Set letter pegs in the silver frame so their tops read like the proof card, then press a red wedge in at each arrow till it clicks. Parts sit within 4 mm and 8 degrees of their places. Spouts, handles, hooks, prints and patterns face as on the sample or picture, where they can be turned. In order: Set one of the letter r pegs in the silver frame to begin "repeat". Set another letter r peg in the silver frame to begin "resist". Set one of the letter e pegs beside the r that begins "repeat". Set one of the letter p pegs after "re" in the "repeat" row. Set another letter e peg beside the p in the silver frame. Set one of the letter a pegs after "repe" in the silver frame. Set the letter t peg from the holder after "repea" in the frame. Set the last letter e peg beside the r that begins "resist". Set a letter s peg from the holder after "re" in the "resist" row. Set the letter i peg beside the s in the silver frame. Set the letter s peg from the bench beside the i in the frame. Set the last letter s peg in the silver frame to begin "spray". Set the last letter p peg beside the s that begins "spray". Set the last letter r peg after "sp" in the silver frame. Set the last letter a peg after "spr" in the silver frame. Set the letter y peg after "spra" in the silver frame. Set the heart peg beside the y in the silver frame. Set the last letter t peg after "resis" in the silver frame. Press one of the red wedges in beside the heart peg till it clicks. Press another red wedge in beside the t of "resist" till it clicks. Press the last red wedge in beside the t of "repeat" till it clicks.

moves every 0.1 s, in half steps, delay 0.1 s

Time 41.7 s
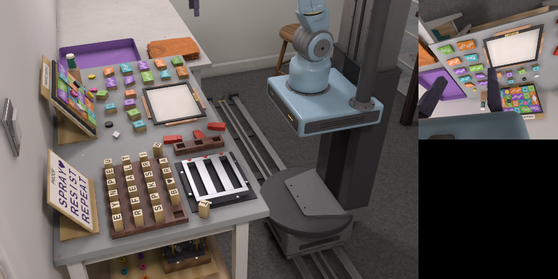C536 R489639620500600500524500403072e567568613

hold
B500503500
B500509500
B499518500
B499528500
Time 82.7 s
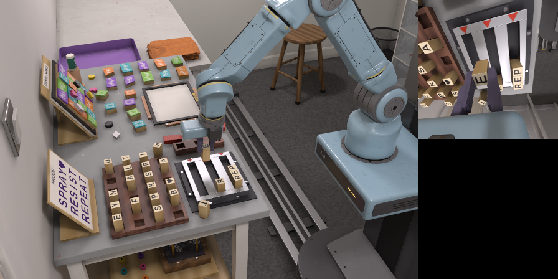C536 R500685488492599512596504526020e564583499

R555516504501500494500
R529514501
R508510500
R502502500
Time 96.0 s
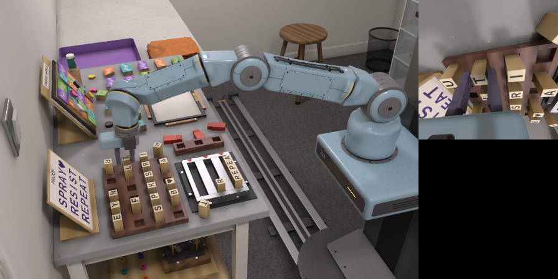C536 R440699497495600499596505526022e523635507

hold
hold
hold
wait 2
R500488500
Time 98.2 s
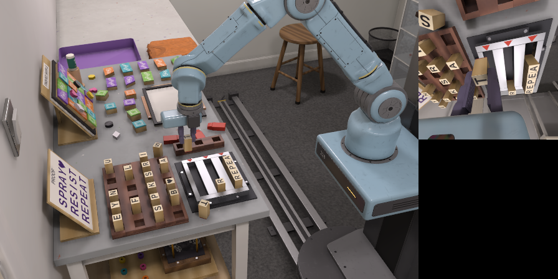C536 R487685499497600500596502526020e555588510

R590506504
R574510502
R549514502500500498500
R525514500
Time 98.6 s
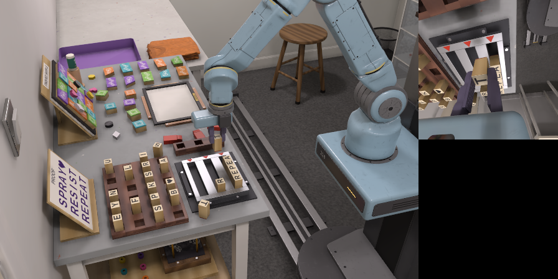C536 R507686499499600500596501526020e566580511

R508508500
hold
hold
hold
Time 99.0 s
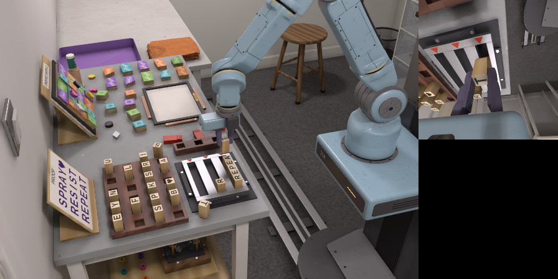C536 R510688500500600501596500527020e567579511

hold
R500510500498500500500
R500520498497500497500
R500532498
R499540498
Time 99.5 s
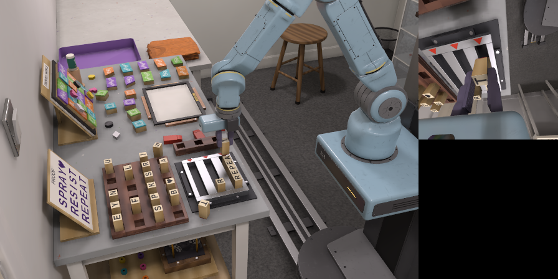C536 R510690499501600499596500527020e566580511

R500540500
R500534500
R501522496
R502512492500500500510
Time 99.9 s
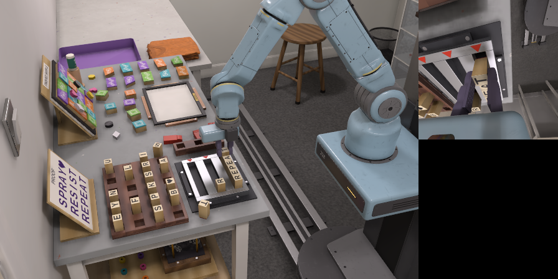C536 R510698499501600499596499527020e560584510

R501504494500500500508
hold
hold
hold
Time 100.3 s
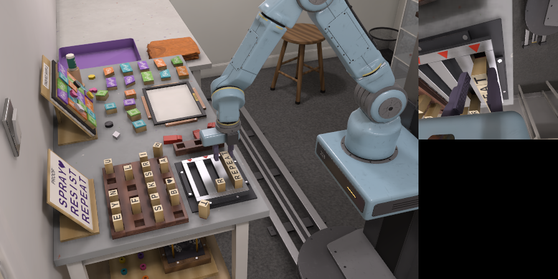C536 R510700498501600499596499527031e559585510

hold
hold
hold
hold
R504490501
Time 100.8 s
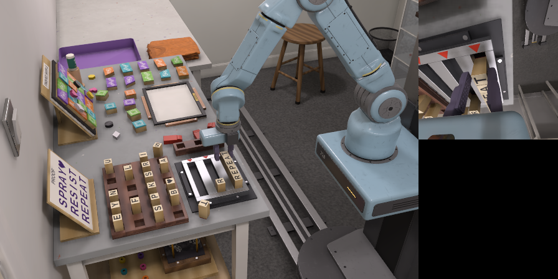C536 R510700498501600499596499527029e559585510

R504476501
R499458496
R488452489498500501504
R471464474497500503500
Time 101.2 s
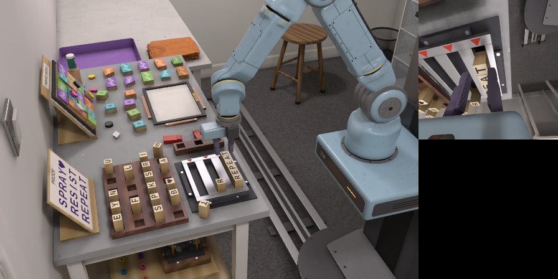C536 R510693498501600499596500527029e563582510

R453480459497500503500
R436496442497498505500
R428500436496500507500e464530464
R421502428496500509500
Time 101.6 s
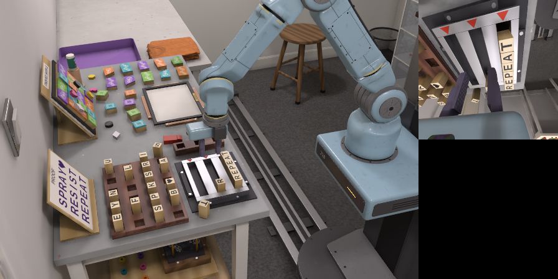C536 R499689488497600496596504527033e561584508

R423502429496500509500
R423502431496500509500
R423502431496500509500
R421502428496500509500
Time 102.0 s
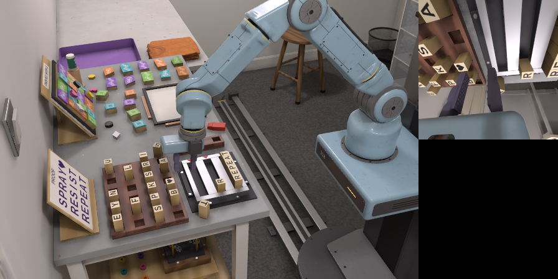C536 R482690472491599493596511527033e552592499

R422500433496500509500
R421500430496500509500
R421502430496500509500
R425502431496500509500
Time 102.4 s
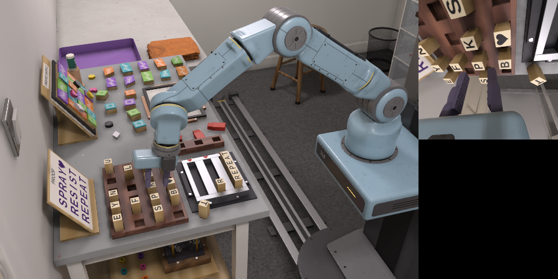C536 R465690457485598490595517526033e543605492

R426502436496500507500
R432504441496500507500
R442508450496500507500
R457510460497500505500
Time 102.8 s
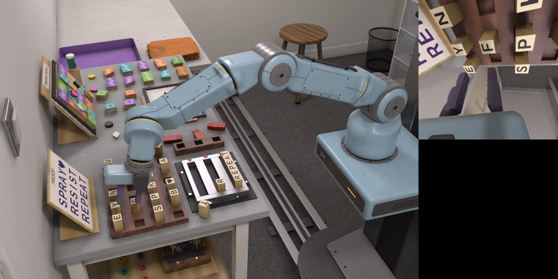C536 R450690444479597488594523526033e534623483

R473516477499500504500
R488512491
hold
hold
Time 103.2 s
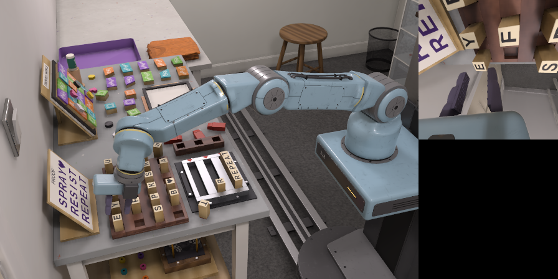C536 R445693439477597487593525525033e530636479

R500500500
hold
R500504500
R500510500
R498520500
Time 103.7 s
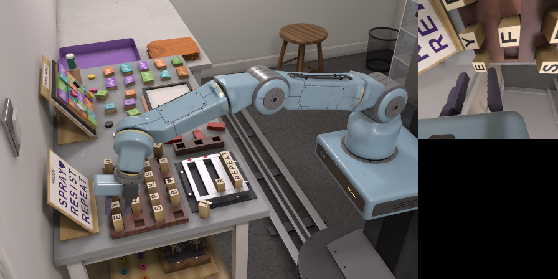C536 R445693439477596487593526525033e530636479

R498528501
R498528501
R500520500
R500512498
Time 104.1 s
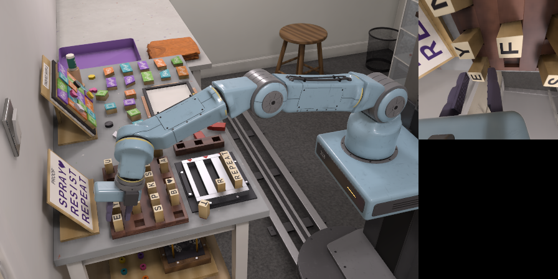C536 R444699439477596487593525526033e529638479

R500504500
hold
R500498500500500500468
hold
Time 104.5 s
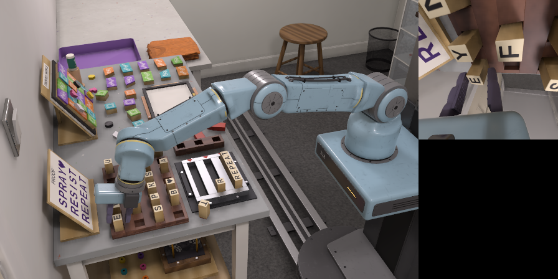C536 R444700439477596487593526525033e529639479

R500500500
hold
hold
hold
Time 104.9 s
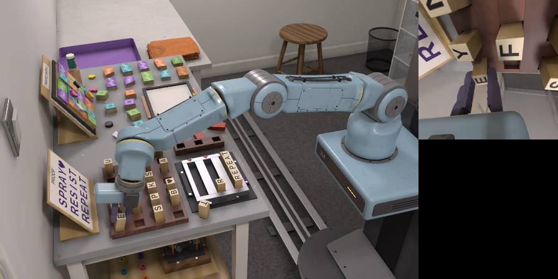C536 R444699439477596487593526525021e529638479

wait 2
R502492500
R506478501
R506452501
R506438501
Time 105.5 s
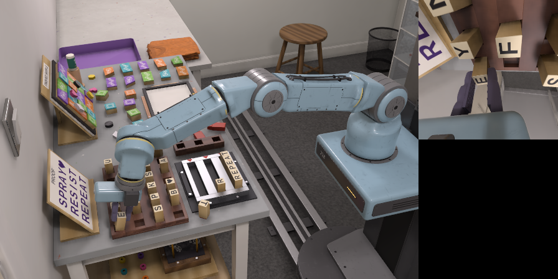C536 R445697439477596487593526525020e530637479

R511436507
R523446516500500498500
R543468527501500494500
R557488535502500492500
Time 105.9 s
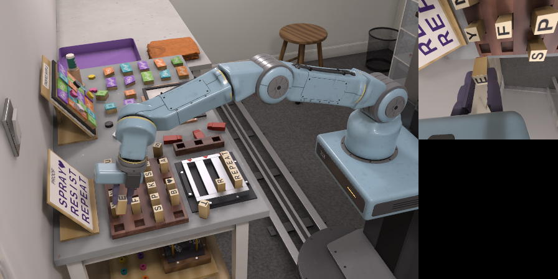C536 R447685441478597487593525525020e533627481

R572498543502500490500
R580502549502500490500
R586502551503500488500e547424526
R589504554503500488500
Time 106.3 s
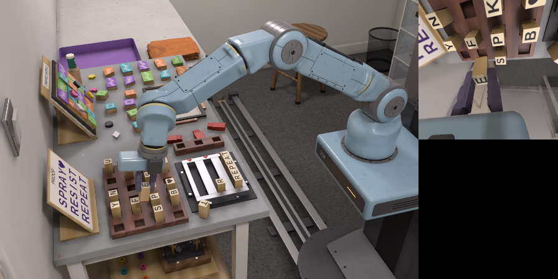C536 R462683450483598488595519526020e541608488

R588504553503500488500
R589504556503500486500
R589504554505500487500
R588506553505500489500
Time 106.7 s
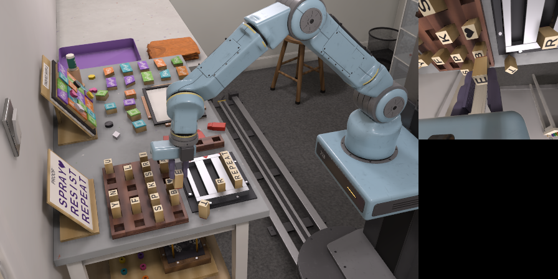C536 R482684462492599490596510526020e552594494

R584506550503500488500
R574506544502500490500
R556512533502500492500
R534514521
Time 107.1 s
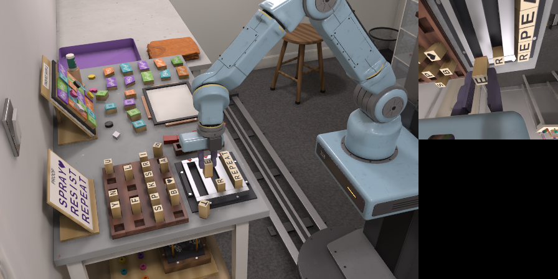C536 R500685472499600493596502526020e560585500

R514512510501500496500
hold
hold
hold
